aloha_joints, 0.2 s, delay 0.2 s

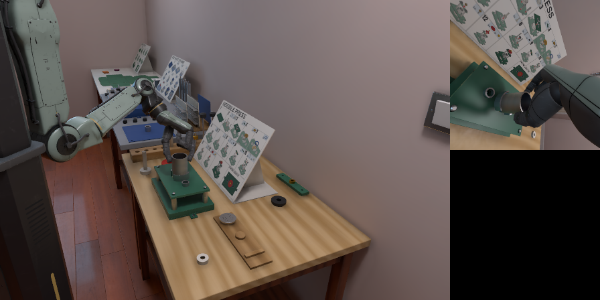R joints 9 -7 115 -41 -96 30, 397 -188 919, -37 -21 -90, 56 -83 -4, 34, tips 19 19 149, 19 89 150, 8 54 76, -13 51 67. Torso joints 765. Base. Camera -500 -677 1397, 86 31 -40, 35 -94 3
[0.150, -0.124, 2.006, -0.714, -1.671, 0.522, 0.29, 0.019, 0.019, 0.149, 0.019, 0.089, 0.150, 0.008, 0.054, 0.076, -0.013, 0.051, 0.067, 0.765, 0.000, 0.000, 0.000]

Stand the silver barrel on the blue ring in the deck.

[0.149, -0.118, 2.085, -0.697, -1.720, 0.478, 0.32, 0.019, 0.015, 0.149, 0.019, 0.093, 0.150, 0.008, 0.054, 0.076, -0.013, 0.051, 0.067, 0.765, 0.000, 0.000, 0.000]
